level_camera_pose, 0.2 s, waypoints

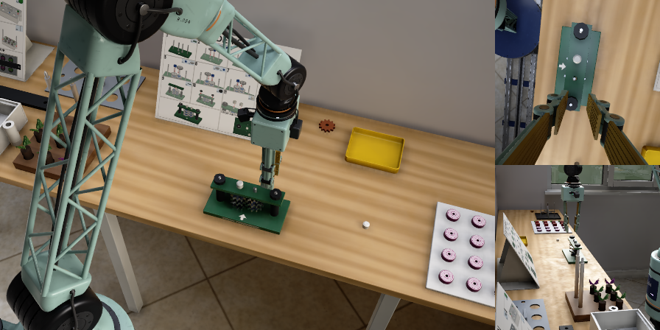R 69 1100 876, -1 100 1, 31 0 95, 38. Base. Camera 1265, 1 77 64, 100 -1 0
R517775469499600501531500595038 B500500500

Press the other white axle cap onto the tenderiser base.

R542782464500600500532500595038
